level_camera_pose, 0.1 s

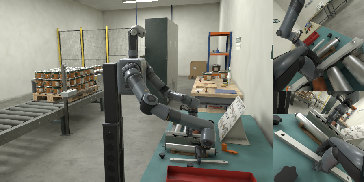R 353 648 1211, -5 100 6, 14 -6 99, 33, tips 17 21 124, 26 71 125, 6 71 124, -13 40 66. L 353 575 1448, -1 100 -6, 29 6 95, 16, tips 17 -30 123, 25 -63 125, 6 -63 125, -13 -40 59. Base. Camera 666, 0 19 98, 100 1 0
R588662553495600506514494599033t500500500i500500500m500500500r500500500 L588644612499600494529506595016t500500500i500500500m500500500r500500500 B500500500

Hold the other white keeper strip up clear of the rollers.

R588662553495600507514494599032t500501500r500500499 L588640612499600494529506595001t503482494i499510497m500510496r500500499
